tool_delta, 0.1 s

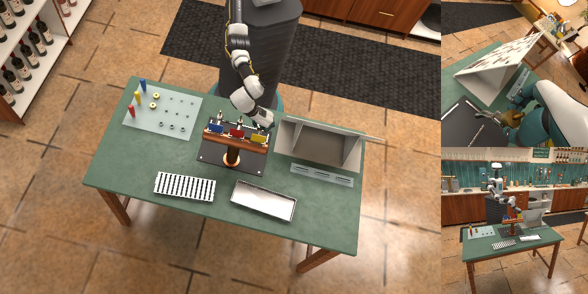R 252 1323 781, 0 100 0, 99 0 -11, 27, tips 15 24 125, 24 66 126, 6 67 126, -10 41 66, -21 39 60. Base. Camera 1552, 5 89 45, 100 -6 0

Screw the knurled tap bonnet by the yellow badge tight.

R500499501501500538483t501514496i499495498m500493497r500500497l500500497 B500500500
